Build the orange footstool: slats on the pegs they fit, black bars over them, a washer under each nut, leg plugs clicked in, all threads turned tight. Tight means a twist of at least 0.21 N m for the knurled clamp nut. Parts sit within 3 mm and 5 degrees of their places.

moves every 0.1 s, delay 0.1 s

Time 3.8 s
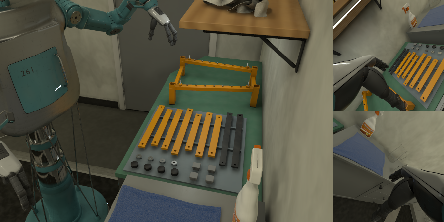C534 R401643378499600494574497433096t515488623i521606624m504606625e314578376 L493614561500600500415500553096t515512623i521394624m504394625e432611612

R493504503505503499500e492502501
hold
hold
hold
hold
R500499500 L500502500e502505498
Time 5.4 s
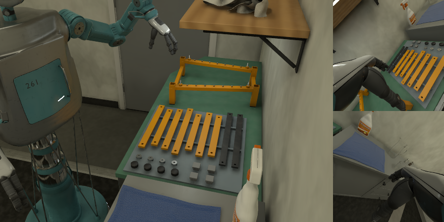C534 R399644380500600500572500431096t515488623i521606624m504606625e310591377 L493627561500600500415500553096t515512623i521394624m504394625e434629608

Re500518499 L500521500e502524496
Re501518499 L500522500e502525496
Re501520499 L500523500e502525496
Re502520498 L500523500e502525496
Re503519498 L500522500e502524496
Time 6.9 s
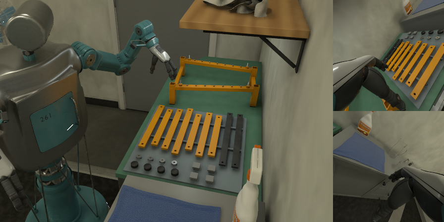C534 R399644380500600500572500431096t515488623i521606624m504606625e314618374 L493657561500600500415500553096t515512623i521394624m504394625e437664603

R500501500 L500505500e501506499
L500502500
hold
hold
hold
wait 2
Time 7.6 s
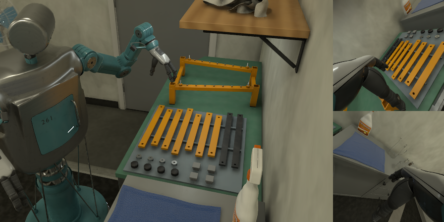C534 R399645380500600500572500430096t515488623i521606624m504606625e315618374 L493659561500600500415500553096t515512623i523395624m505394625e438666602

Li501500500m501500500
Li502500500m502500500
hold
Li502500500
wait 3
L505504494500498500500t500497501i500507501m500504500e498496504
L510509486500495500500t500491501i500512501m500509500e498490507
L516515477500492500500t500489501i500514501m500512500e503488506
L520519471500490500500t500488500i500512500m500512500
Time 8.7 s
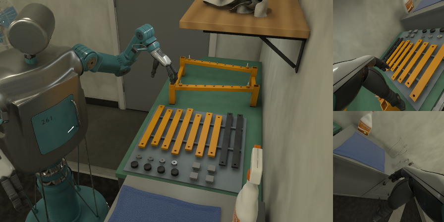C534 R399644380500600500572500430096t515488623i521606624m504606625e314618374 L496662557499600500413499549089t515506624i524404626m506400625e438662604

L523523464500488499500t500489500i500511500m500512500
L524524460499488499500t500488500i500511500m500512500
L521523461499490499500t500486500i500511500m500512500e526479494
L518522464499493499500t500488500i500512500m500512500e526478492
L516521467499495499500t500489500i500505500m500512500e526484487
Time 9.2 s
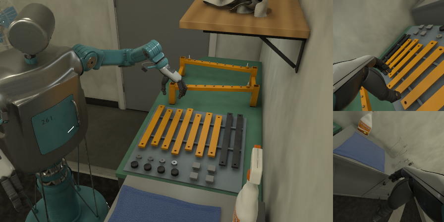C534 R399644380500600500572500430096t515488623i521606624m504606625e315618374 L507674538499600501405499531053t515488624i524422626m506419625e450650603

L516520469499496499500t500492500i500505500m500505500e524507477
L516520468499497499500t500498500m500505500e521527469
L514523468t500497500
L512526472i500503499m500503499
L508526482t500499500i500501500m501501500
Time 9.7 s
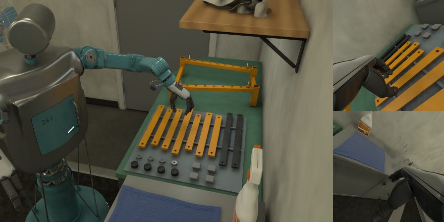C534 R399645380500600500572500430096t515488623i521606624m504606625e315619374 L515684523499600500403499526037t515480624i524428626m506428625e459658592

L504524491t500499500
R500500500 L502518497
L500512499
L500506500
L500503500
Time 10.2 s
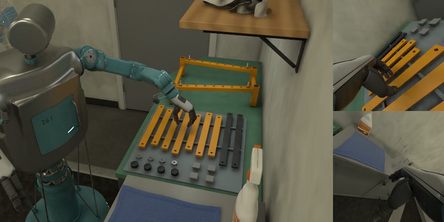C534 R399645380500600500572500431096t515488623i521606624m504606625e315619374 L517696518500600500403500526034t515478625i524429626m507429625e459664587

L500502500
hold
L500501500
hold
hold
L500506500
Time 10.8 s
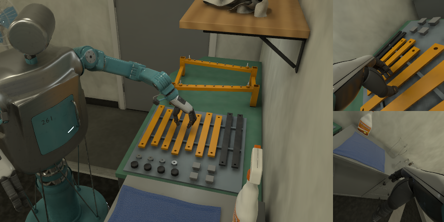C534 R399645380500600500572500430096t515488623i521606624m504606625e315619374 L517696518500600500403500526034t515478625i524429626m507429625e459665587

L500512500500501500500
L500514500
L500511500
L500507500
L500504499
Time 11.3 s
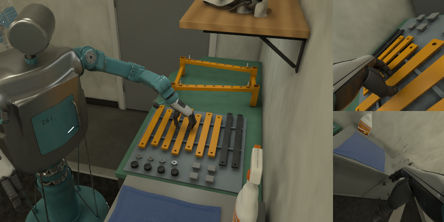C534 R399645380500600500572500430096t515488623i521606624m504606625e315619374 L517702518500600500404500527033t515478625i524429626m507430625e457666587

hold
L500503500m499497501
hold
Lt500495500i500506500m500503501
hold
Lt500495500i500506500m500504501
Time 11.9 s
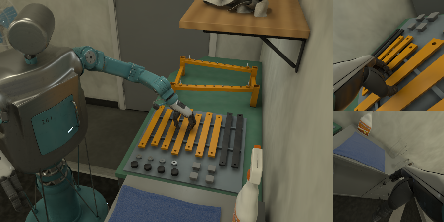C534 R399645380500600500572500430096t515488623i521606624m504606625e315619374 L517702518501600500404501527027t515475625i524433626m506433625e457667587

L500503500t500499500i500502500m500499500
Lt500491498i499505499m500503499
Lt501482495i499509497m500507497
Lt502475492i498512496m499510496
Lm499510496
Li498512496m499511496
hold
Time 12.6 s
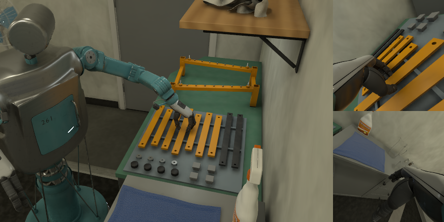C534 R399645380500600500572500430096t515488623i521606624m504606625e315619374 L517702517501600500404501527023t515473624i524435625m506435625e457667587

hold
Le503492503
Le508480507
Le511473509
Le511473508
Le510474506
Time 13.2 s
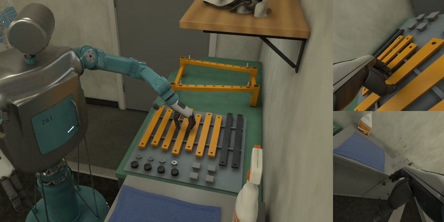C534 R399645380500600500572500430096t515488623i521606624m504606625e315619374 L517702517501600500404501527023t515473624i524435625m506435625e461657590

Le508476505
Le507478503
Le507480502
Le506482501
Le505484500
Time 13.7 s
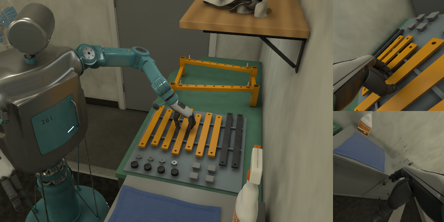C534 R399645380500600500572500430096t515488623i521606624m504606625e315618374 L517702517501600500404501527023t515473624i524435625m506435625e465646592

Le505484500
Le505486499
Le504487499
Le504488498
hold
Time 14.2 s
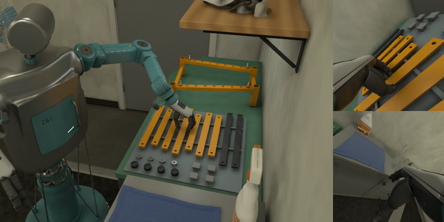C534 R399644380500600500572500430096t515488623i521606624m504606625e315618374 L517702517501600500404501527023t515473624i524435625m506435625e467638591

hold
hold
L499493501
L499483501
L500468500
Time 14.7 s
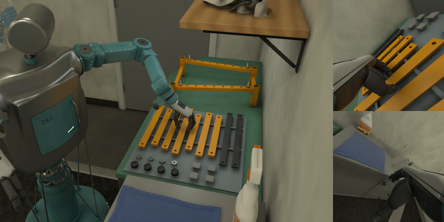C534 R399645380500600500572500431096t515488623i521606624m504606625e315618374 L517700518500600500404500527023t515473624i524435625m506435625e467637592

L500458500
L500451500
L500449500
L500451501
L500457505
